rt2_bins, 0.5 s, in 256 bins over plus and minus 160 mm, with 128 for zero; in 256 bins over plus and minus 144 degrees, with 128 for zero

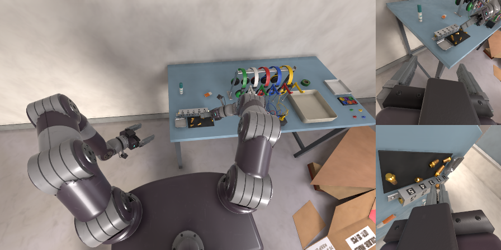R 553 -212 66, 35 76 -55, -56 64 52, 8. L 444 137 148, 56 -69 -45, -79 -62 -3, 94. Camera 12 -13 842, 53 -10 -84, -18 -98 0

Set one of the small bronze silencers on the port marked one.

0 141 154 135 133 154 99 240 128 128 128 128 128 128 0
